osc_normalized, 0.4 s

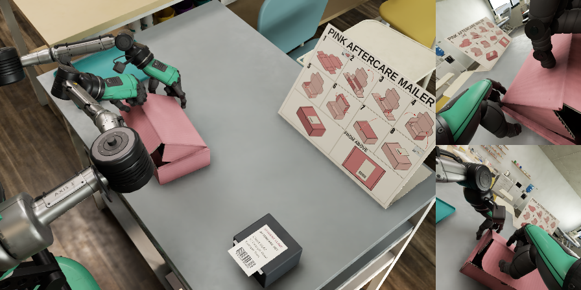R 517 78 970, 27 -3 -96, 95 -14 28, 21, tips 16 22 124, 15 72 125, 6 43 74, -10 41 66, -22 39 59. L 634 106 872, -5 -20 -98, -65 75 -12, 47, tips 15 -5 124, 15 -89 125, 6 -44 74, -10 -41 65, -21 -39 59. Base. Camera 159 -770 1895, 38 50 -78, 80 -60 0

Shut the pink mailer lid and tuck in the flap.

[0.048, -0.015, -0.109, -0.087, -0.613, 0.001, 0.56, -0.004, -0.006, 0.006, 0.000, 0.000, 0.000, 0.000, 0.000, 0.000, 0.000, 0.000, 0.000, 0.000, 0.000, 0.000, -0.023, -0.001, 0.004, 0.006, 0.002, 0.006, 0.02, 0.000, 0.000, 0.000, 0.000, 0.000, 0.000, 0.000, 0.000, 0.000, 0.000, 0.000, 0.000, 0.000, 0.000, 0.000, 0.000, 0.000, 0.000]
